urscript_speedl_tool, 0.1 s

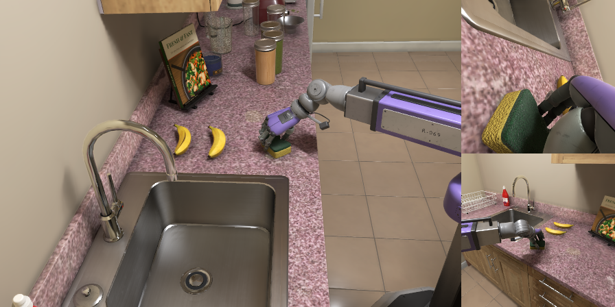R 91 806 1146, -23 91 33, -90 -7 -44, 46, tips 15 14 123, 22 75 123, 4 75 123, -12 67 119, -28 69 108. Camera 1740, -4 59 81, 100 6 0

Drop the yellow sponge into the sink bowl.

speedl(in_tool([-0.007, 0.104, -0.008, 0.00, 0.00, 0.00]), a=5)
rq_move(170)
set_thumb([0.000, 0.000, 0.000])
set_index([0.000, 0.000, 0.000])
set_middle([0.000, 0.000, 0.000])
set_ring([0.000, 0.000, 0.000])
set_little([0.000, 0.000, 0.000])
